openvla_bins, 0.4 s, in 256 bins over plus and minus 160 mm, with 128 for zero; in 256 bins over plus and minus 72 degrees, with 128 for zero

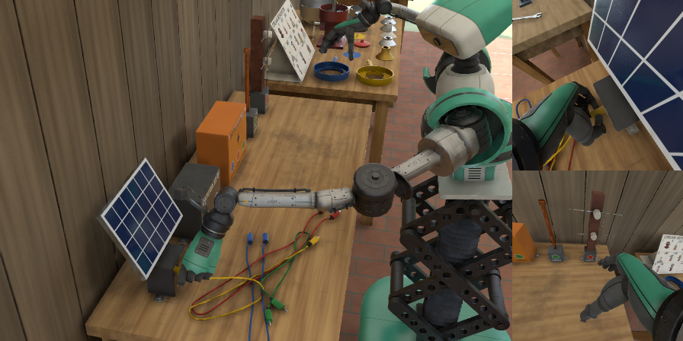R 278 -406 2008, -27 94 19, -79 -33 51, 96, tips 15 -12 123, 21 106 124, 4 106 125, -13 107 122, -28 104 102. L -165 248 1385, -28 59 75, 30 -69 66, 4, tips 18 -33 106, 18 -59 109, 6 -45 63, -10 -43 56, -22 -42 51. Base. Camera 1807, 0 -85 -53

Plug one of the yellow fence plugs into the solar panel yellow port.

128 128 128 128 128 128 255 128 128 128 128 128 128 128 128 128 128 128 128 128 128 128 128 128 128 128 128 128 46 127 136 129 127 121 128 128 129 133 129 130 132 127 128 130 128 128 128
